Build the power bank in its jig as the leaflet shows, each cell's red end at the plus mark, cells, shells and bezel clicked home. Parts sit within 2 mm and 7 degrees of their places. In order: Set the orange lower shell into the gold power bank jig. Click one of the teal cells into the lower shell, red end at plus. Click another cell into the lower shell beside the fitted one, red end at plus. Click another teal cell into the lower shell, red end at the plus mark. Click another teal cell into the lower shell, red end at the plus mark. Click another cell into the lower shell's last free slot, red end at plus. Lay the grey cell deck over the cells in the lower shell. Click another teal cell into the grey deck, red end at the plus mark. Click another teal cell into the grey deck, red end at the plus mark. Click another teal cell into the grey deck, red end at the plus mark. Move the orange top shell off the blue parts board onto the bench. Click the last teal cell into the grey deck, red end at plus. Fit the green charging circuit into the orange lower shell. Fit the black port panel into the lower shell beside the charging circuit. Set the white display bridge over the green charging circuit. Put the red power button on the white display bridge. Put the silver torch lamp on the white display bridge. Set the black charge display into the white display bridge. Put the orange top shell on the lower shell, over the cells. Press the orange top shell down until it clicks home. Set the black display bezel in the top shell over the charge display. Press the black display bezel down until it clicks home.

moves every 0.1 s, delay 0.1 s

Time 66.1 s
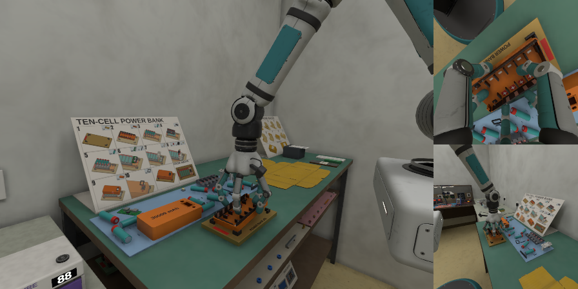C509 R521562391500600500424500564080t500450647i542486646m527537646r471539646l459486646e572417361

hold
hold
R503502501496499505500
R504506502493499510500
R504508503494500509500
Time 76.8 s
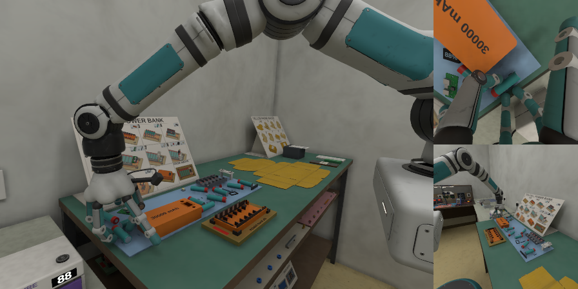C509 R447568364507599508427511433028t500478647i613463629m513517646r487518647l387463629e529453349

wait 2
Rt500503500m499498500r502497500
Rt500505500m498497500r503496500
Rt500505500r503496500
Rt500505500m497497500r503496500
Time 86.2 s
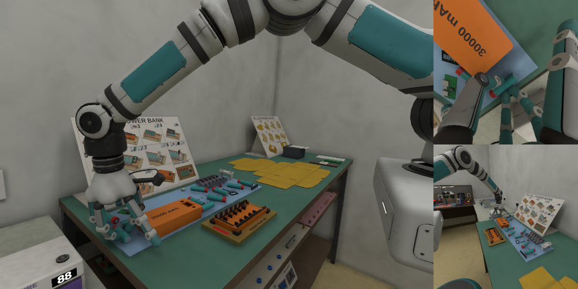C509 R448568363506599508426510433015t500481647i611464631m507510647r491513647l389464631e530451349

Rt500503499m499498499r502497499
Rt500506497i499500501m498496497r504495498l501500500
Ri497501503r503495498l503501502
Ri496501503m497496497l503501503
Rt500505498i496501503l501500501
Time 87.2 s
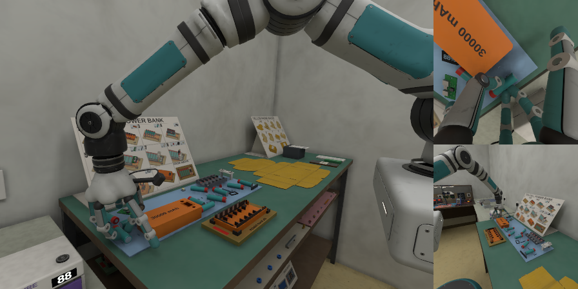C509 R448567363506599508426510433008t500486645i601467638m506508646r492510646l395466636e531450349

R517475504500500502500l505502504
R531475506500500503500t500502499i498501502m497498498r503497498l505502504
R542483508500500504500t500497503i513496490m500502502r500502502l489496491
R530493506500500503500t500500503m498499502r502500502
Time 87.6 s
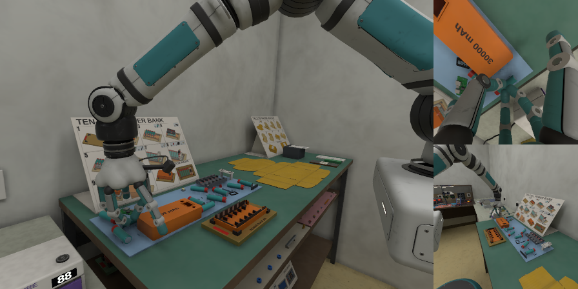C509 R457558364503600508426508433004t500488644i600467639m506506645r493508645l399467639e541437349

R512499503t500501502
Rt500505500m495495502r504497500
Rt500506500r505495501
Rt500505500r505494501
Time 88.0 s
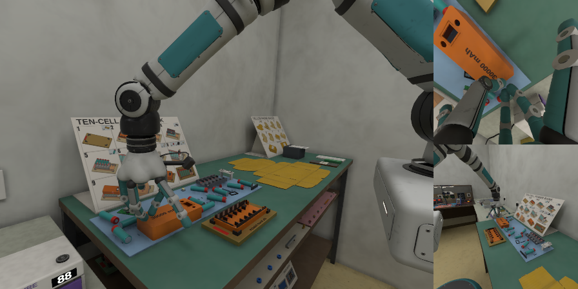C509 R462558366501600508426506433003t500490647i612464630m506506650r493508648l388463629e543435349

Rt500502500m496498499r505495501
Rt500496500m503507498r500503497
R501498500t500492499m504509498r497507496
R501497500t500490500m503509497r493512499
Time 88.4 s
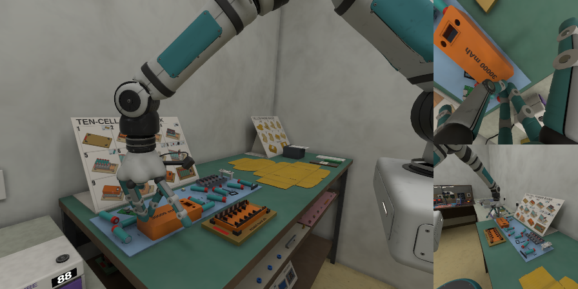C509 R462558365501600508426506433002t500490647i612464629m507505650r493506649l388463629e543435349

R501496500t500489500m508514500r494511499
R501496501t500489500m507511498r493510499
R501496501t500490500m507510499r495508499
R502495500
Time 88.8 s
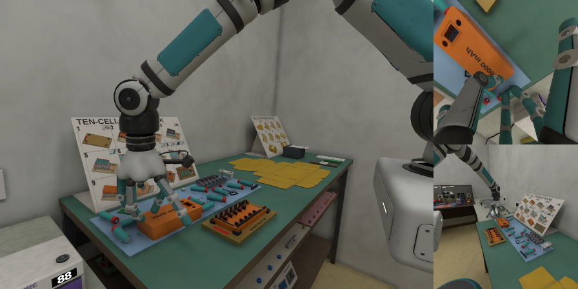C509 R462557366501600508426506433032t500475646i612464629m514519647r486519647l387463629e543434349

R502495500
R501496500
R501497500
R501497500
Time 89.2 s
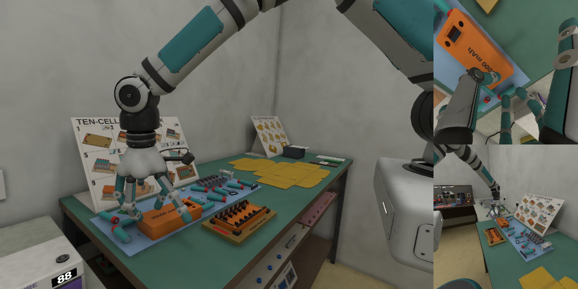C509 R462555366501600508426506433039t500472647i612464629m516523647r484522647l387463629e544434349

R501497500
R501497501
hold
R502498500
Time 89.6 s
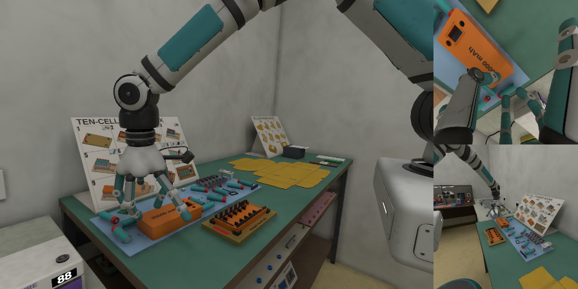C509 R462555366501600508426506433040t500472647i612464629m516523647r484522647l387463629e544433349

R502498500
hold
hold
R501498500
hold
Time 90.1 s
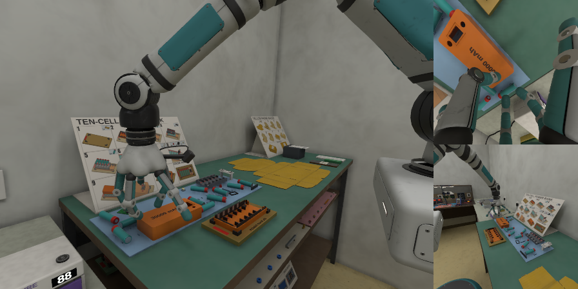C509 R462554366501600508426506433040t500472647i612464629m516523647r484522647l387463629e544433349

hold
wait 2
R497493500t500503500m498498500r502497500
R490489500500500499500t500505500m497495500r503496500
R477494498500500498500t500503500m498498500r501498500
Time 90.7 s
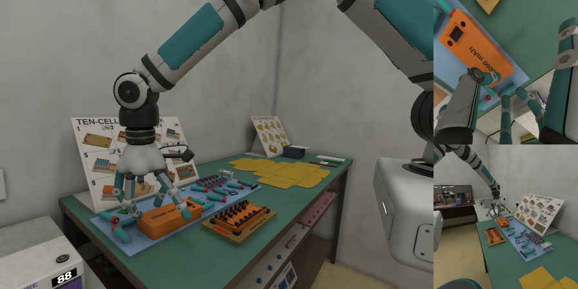C509 R461552365502600508426506433037t500473647i612464629m516522647r484521647l387463629e544434349

R467505497500500497500t500510496i498501502m494492496r506492496l502501502
R468517497500500497500t500501500i501500500m499498500r501498500l499500500
R478525499500500498500t500507497i499500501m496494497r505494497l501501502
R490523500t500513492i495501504m492489493r508489493l505502504
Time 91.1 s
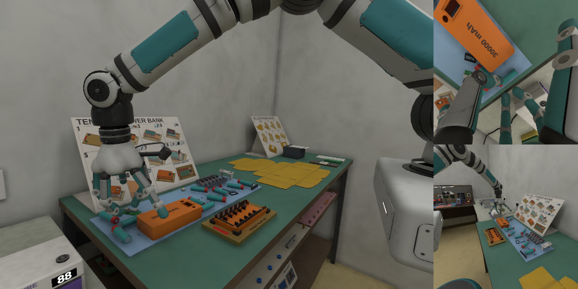C509 R448557364506599508427510433025t500480645i612464630m512517646r488516646l387463629e533447349

R497515500t500498501i500500499m501502501r499502501l501500500
R500506500t500493504l498499498
Ri504499497l496499497
Ri501500500l496499496
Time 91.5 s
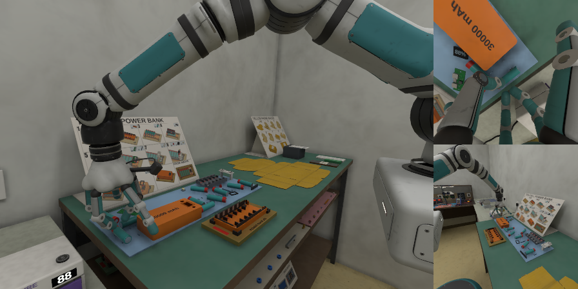C509 R446563364506599508427510433025t500479646i612464629m512517646r488517646l390464632e531450349

Ri501500500l498499498
Rl498499498
hold
hold
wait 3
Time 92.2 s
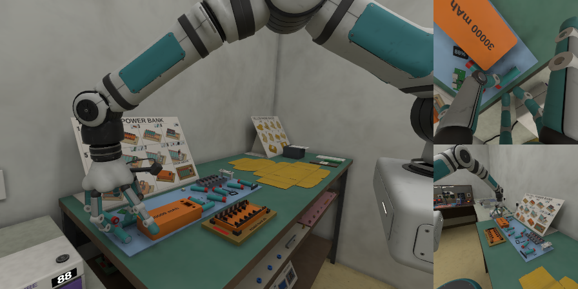C509 R446563364506599508427510433028t500478647i613463629m513518646r487518647l387463629e531450349

hold
R502505501
R502511501
R502513501
R501510500
R501505500
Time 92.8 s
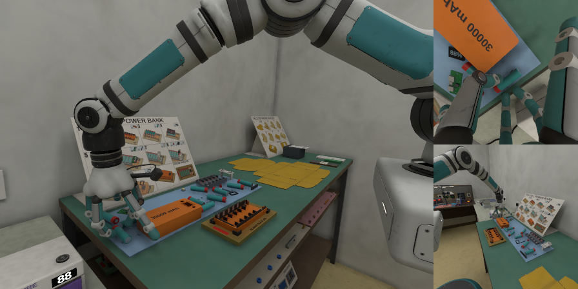C509 R446568364506599508427510433028t500478647i613463629m513518646r487518647l387463629e529452349

hold
hold
Rt500502500m499499500r501498500
Rt500505500m498496500r503496500
Rt500505500
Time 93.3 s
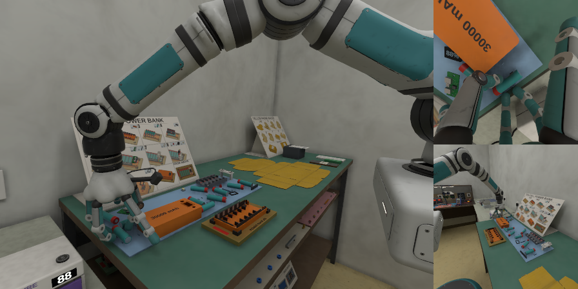C509 R446568364506599508427510433023t500481647i613463629m512516647r489516647l387463629e529453349

Rt500505500m497496500r503495500
Rt500505500m497496500r503495500
Rt500500499m497496500r503495500
Rt500500499m497496500r500499499
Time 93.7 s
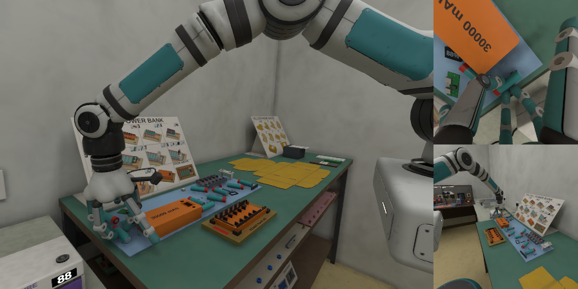C509 R446568364506599508427510433016t500483648i613463629m509513647r491513648l387463629e529453349

Rm497496500
Rm497496500
Rm499499499r501498499
Rt500505498i499500501m498497497r503496498l501500501
Rt500507497i496501503m498496497r504495498l503501503
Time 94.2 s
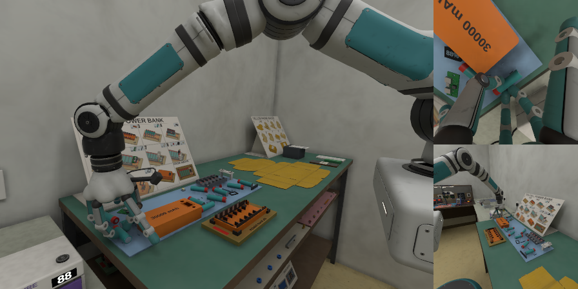C509 R446568364506599508427510433014t500482647i613463629m507510647r491512646l387463629e529453349

Rt500506497i495501505l505502504
Ri495502504l505502505
Ri494502505r502496498
Ri494502505l505502504
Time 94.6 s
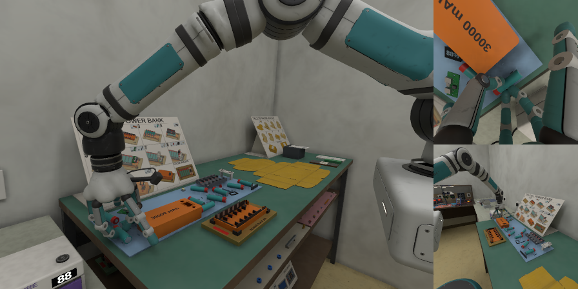C509 R446568364506599508427510433012t500484646i606466635m507510647r492511647l393465634e529453349

Ri494502504l504501503
R502498501
R502490501l503501502
R505480501i498500501m498496497r502495497
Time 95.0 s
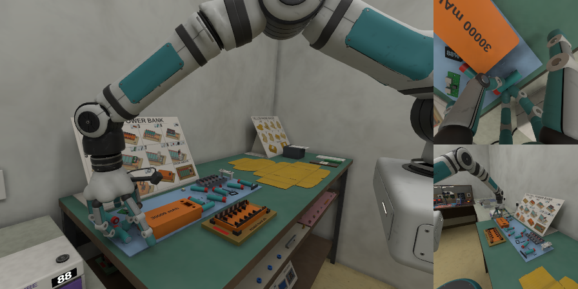C509 R446567364506599508427510433009t500486645i601467638m507509646r492511646l396466637e530452349

R517473503500500502500m497497498r502496498
R530473506500500503500t500502499i498501502m497498498r503498498l503501502
R541482508500500504500t500496503i513496490m500503502r500502502l489496491
R530493506t500500503m499500502r502500502
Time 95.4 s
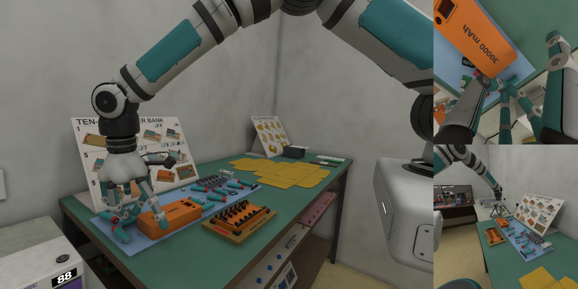C509 R457557367502600508426507433005t500488644i602467638m506506645r493508645l397467637e540438350

Rm498500502
R500500500500500500500t500504500m497497501r504497500
Rt500505500m495495502r505494502l499500499
Rt500505500r505494501
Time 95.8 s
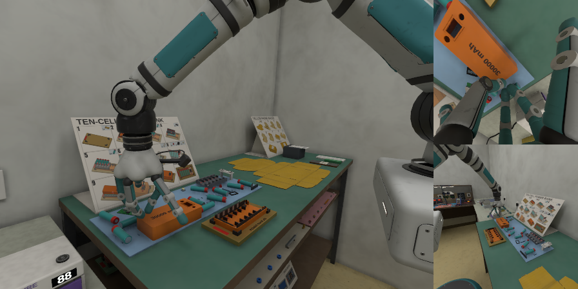C509 R460557367501600508426506433003t500490647i613463629m506506649r493508649l387463629e542436350

Rt500501500m496497500r505495500
Rt500496500m502506498r498505498
R501498500t500492500m503509497r497508497
R501497500t500490500m505511497r496509496
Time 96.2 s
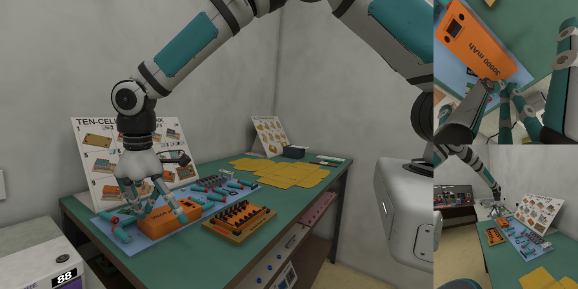C509 R460557367501600508426506433008t500486647i613463629m507508648r492509648l387463629e542436350

R501496500t500489500m507512498r492513500
R502496500t500489500m508511499r493511499
R502496501t500491500m507509500r494509500
R501496501t500494500m504506500r497505499
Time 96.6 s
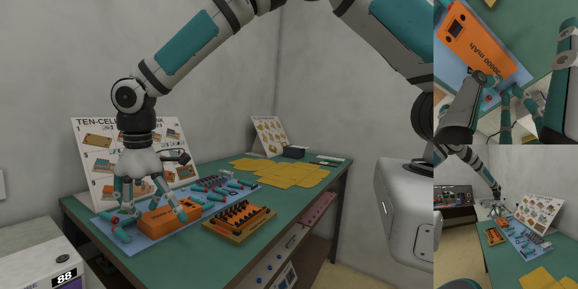C509 R460556367501600508426506433033t500475647i613463629m514519646r486520647l387463629e542435350

R501495500
R501495500
R502496500
R501497500
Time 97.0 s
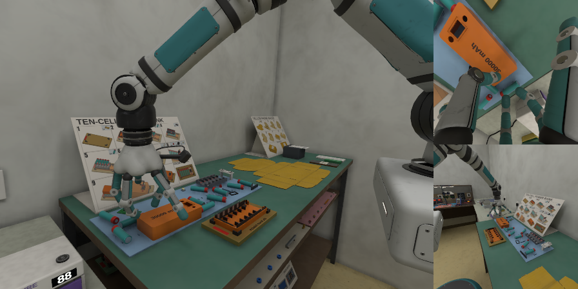C509 R460554367501600508426506433039t500472647i613463629m516522647r484523647l387463629e543435350

R501497500
R501497500
R501497501
hold
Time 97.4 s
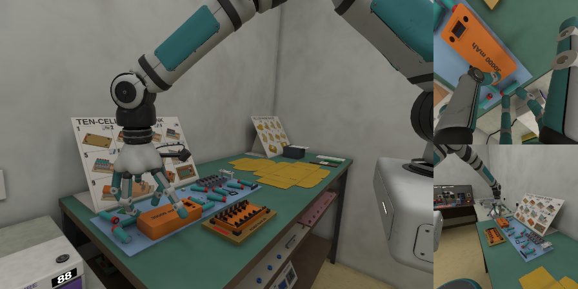C509 R460554367501600508426506433039t500472647i613463629m516522647r484523647l387463629e543434350

R501498500
R501498500
hold
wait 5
R498493499499500500500t500503500m498498500r502497500
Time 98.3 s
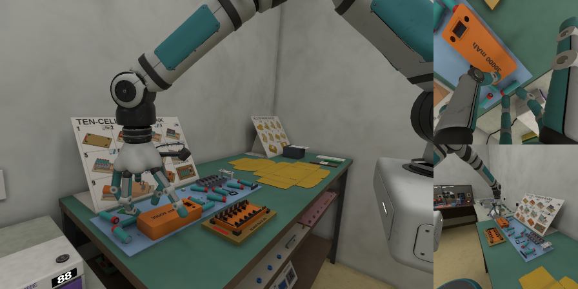C509 R460554367501600508426506433039t500472647i613463629m516522647r484523647l387463629e543434350

R493489498498500501500t500505500m497496500r503496500
R482495495496500501500t500501500m500499500r501499500
R473507493495500501500t500510495i498501502m494492496r506492495l502501502
R475519493495500501500t500502500i501500500m499499500r501498500l500500499
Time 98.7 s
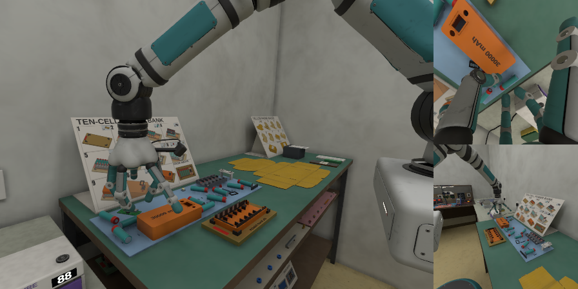C509 R454552365500600504426503433033t500475647i613463629m515520647r486520647l387463629e539439350

R484525495t500508497i498501502m495494497r504493497l501501501
R494522498498500501500t500515492i496501504m491488493r508488493l505502504
R499515499t500498501i500500499m501501501r499502501l499499499
R501506501i503499497
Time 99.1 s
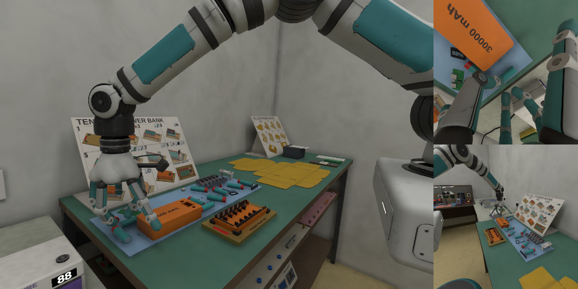C509 R447562363500600500426500433008t500489641i609465633m508510642r492510642l391465632e534446351

Rt500489506
Ri502499498r497504502
R502499500
Rl499500500
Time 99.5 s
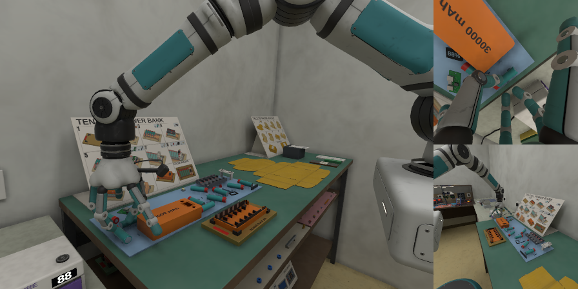C509 R447563363500600500426499433028t500478647i613463629m513518646r487518646l387463629e534446351

hold
hold
R501505500
R501512500
R501513501
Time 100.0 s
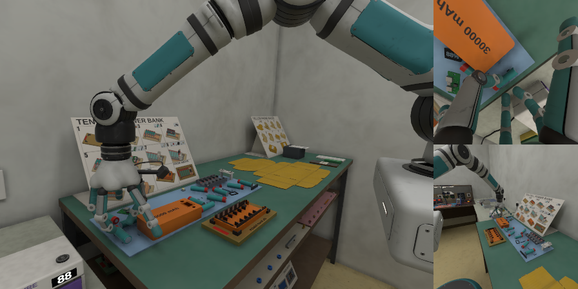C509 R447565363500600500426500433028t500478647i613463629m513518646r487518646l387463629e533447351

R501510501
R502505501
R502501500
hold
